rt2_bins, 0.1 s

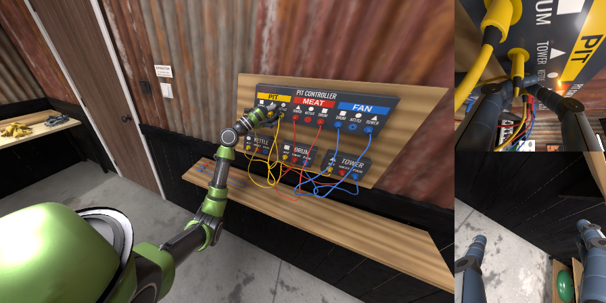R 382 -244 738, 85 -24 -47, 23 -63 74, 126, tips 0 -75 146, 12 74 147, -12 74 147. L 745 129 1287, 82 -57 -5, -6 -17 98, 0, tips 0 2 141, 12 1 142, -12 -15 149. Base. Head 27 34. Camera 108 41 1515, 73 38 -56, 46 -89 0

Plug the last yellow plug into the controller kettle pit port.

0 128 128 128 128 128 128 0 128 128 128 128 128 128 128 128 128 128 128 128 128 128 128 255 128 128 128 128 128 128 128 128 128 128 128 128 128 128
